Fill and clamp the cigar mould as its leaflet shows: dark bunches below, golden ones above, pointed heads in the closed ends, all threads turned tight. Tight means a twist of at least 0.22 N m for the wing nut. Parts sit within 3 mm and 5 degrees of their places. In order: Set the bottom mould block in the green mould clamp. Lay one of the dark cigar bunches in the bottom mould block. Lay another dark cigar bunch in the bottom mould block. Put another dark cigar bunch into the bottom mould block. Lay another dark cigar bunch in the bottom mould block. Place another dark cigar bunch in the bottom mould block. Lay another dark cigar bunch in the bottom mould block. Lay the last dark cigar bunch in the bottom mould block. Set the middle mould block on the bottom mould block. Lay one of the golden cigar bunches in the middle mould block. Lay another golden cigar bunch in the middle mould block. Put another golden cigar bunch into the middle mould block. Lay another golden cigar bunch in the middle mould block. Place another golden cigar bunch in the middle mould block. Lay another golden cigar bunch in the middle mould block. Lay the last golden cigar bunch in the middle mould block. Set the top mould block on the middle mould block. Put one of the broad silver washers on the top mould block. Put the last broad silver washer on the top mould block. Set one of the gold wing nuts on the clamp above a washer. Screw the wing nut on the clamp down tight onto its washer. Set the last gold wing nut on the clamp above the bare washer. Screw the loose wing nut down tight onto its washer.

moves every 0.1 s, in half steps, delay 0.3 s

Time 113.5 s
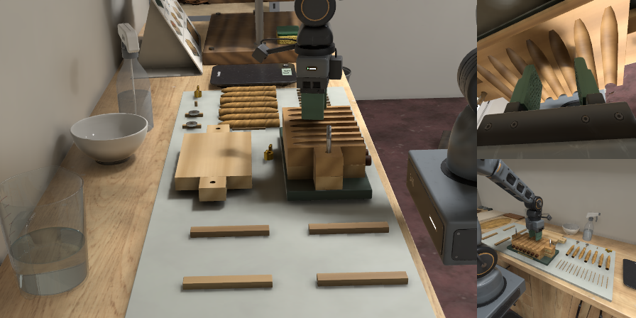C524 R528614558501600500527500596045e600520550

R455508575501596502500
R454508573500594500500
R453508576500594500500
R455508575502594499500
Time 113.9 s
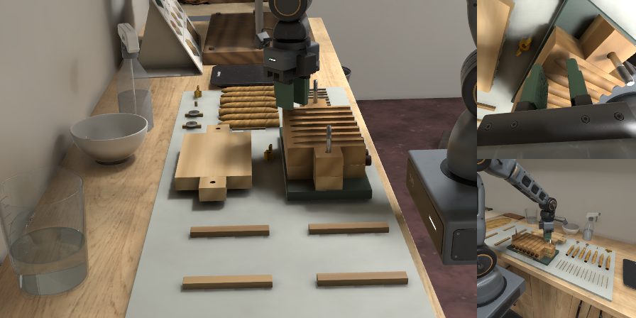C524 R519615573501600500581500559028e590522554

R456508572503594501500
R454508573501596502500
R455510575501594502500
R455512575500594500500
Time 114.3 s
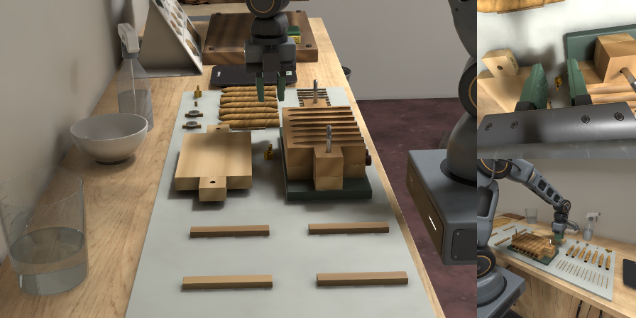C524 R509617588501600499600499496028e579526560

R455516575500594500500
R456522572500592500500
R457528569503588501500
R460532563503580501500
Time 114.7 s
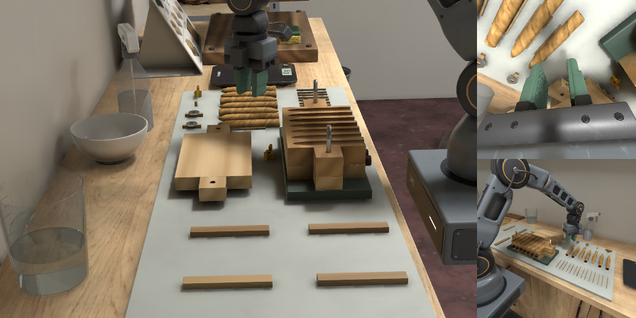C524 R500619604501600500575499433028e569533569

R467532550501568502500
R478528536500548500500
R489524517500524500500
R496518505
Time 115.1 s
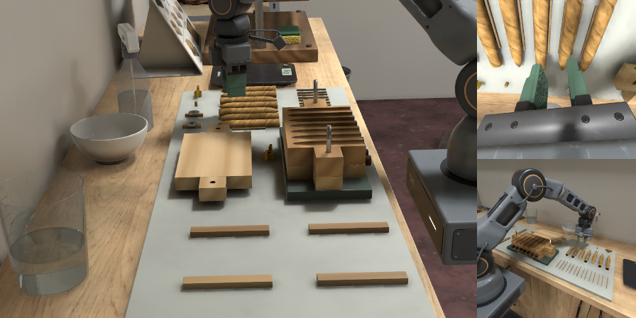C524 R491624618501600500521500402028e559543578

hold
R500502500
hold
hold
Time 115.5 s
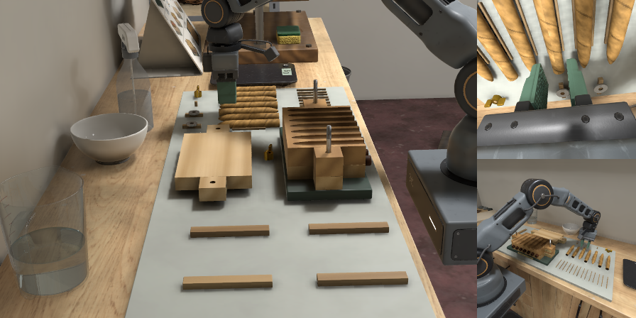C524 R488630623501600499499499400028e555548581

R500516500
R501532497
R501536497
R502528499500500500487
R500514500
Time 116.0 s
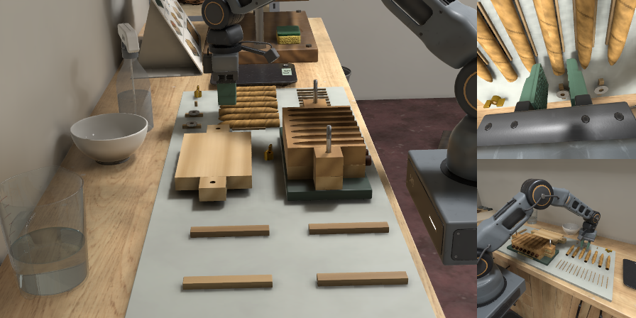C524 R488631623500600500499500400028e555548581

R500506500
hold
hold
hold
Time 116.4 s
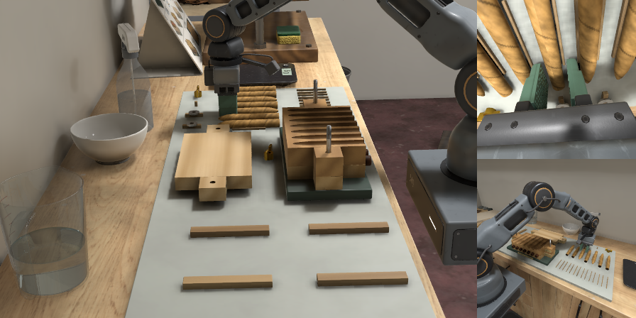C524 R489637622501600499499499400028e554550582

R500496500
R500476500500500500497
R502456495500496500500
R518450470501470502500
R538458438500440500500
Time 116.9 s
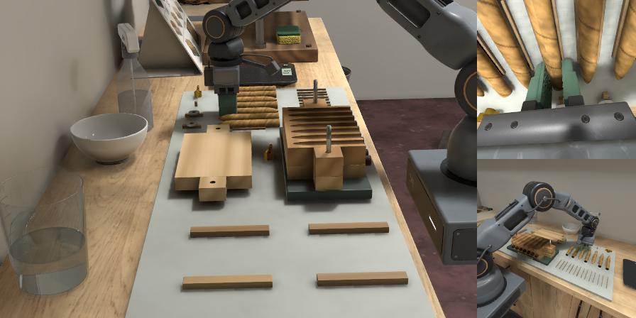C524 R489637622501600499499499400017e554550582

R552458417500420500500
R555458411500412500500
R558458407500408500500
R557460406499406498500
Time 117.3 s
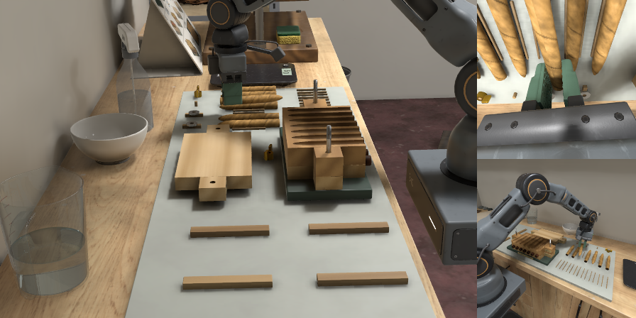C524 R492628616500600500520500402017e559542577

R559462405499406498500
R557468406499406498500
R557476406500406500500
R557484406499408498500
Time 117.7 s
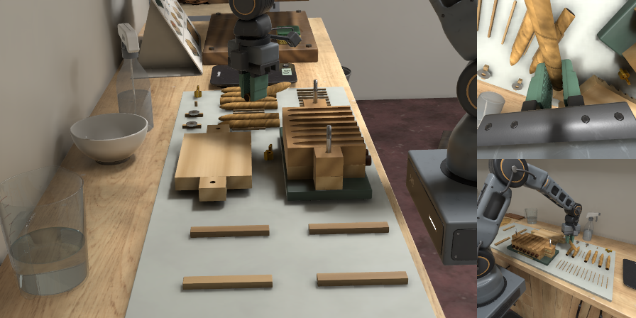C524 R504619598500600500574500433017e572530565

R559492405499408498500
R558498407499408498500
R558500407499406498500
R557498406499406498500
